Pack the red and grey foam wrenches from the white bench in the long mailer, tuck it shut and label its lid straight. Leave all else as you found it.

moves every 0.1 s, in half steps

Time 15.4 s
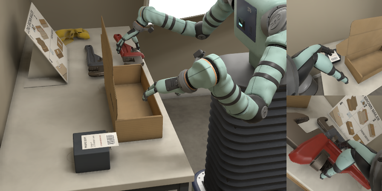C529 R482688701500600500403500477081t513490603i517591603m503591604e573667716 L517642504489577563598500518081t513510603i518411604m503410605e588658511

R464418472500504500500e439472490
R458414461500506500500e429470481
R468428433t499531501e437478470
R485450405500504500500
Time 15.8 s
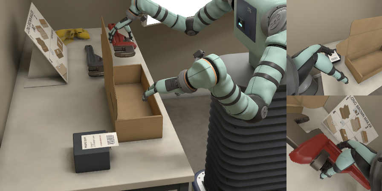C529 R475673694500600500402500481081t513490603i517591602m503591604e560661712 L516642504489577563598500518081t513510603i518411604m503410605e588658511

R503472389
R516486383
R520494382
R518496382498498500500t498530501i500472504m501487501
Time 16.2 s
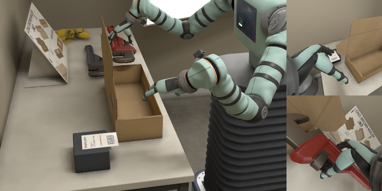C529 R476668666500600501402500482081t513490603i517592602m503591604e553663701 L517642504489577563598500518081t513510603i518411604m503410605e588658511

R517496380e479510425
R519496380
R519496380
R518496382
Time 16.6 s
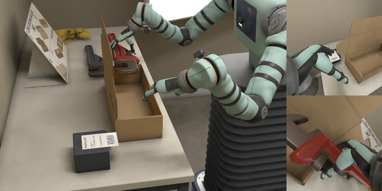C529 R479668642500600500402500482081t512490603i518592602m504591604e549664684 L516642504489577563598500518081t513510603i518411604m503410605e588658511

R518494382
R520494382t500529501e479480433
R520496382e468466451
R518496386e458452461
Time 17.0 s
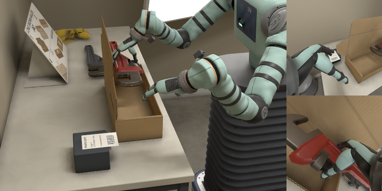C529 R483668615500600501402500482081t512490603i518592602m504591604e545660669 L517642504489577563598500518081t513510603i518411604m503410605e588658511

R518498395e455442466
R516500405e459438465
R515502420e469442465
R515504432i498471504m500486501e477450464
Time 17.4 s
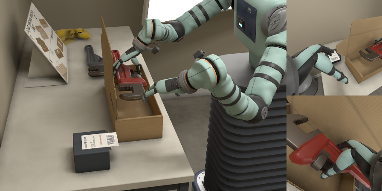C529 R487669589500600501402500482081t512490603i518592602m504591604e536648660 L516642504489577563598500518081t513510603i518411604m503410605e588658511

R512504445t501528501e489466463
R508504460e498484468
R506500480
hold
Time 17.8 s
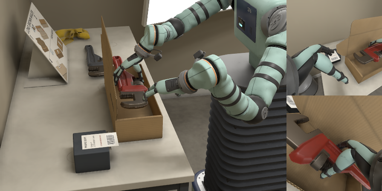C529 R489670580500600501402500482081t513490603i517592602m504591604e535643654 L517642504489577563598500518081t513510603i518411604m503410605e588658511

R501496504498500500500
R501496504
R503500504
R502520502
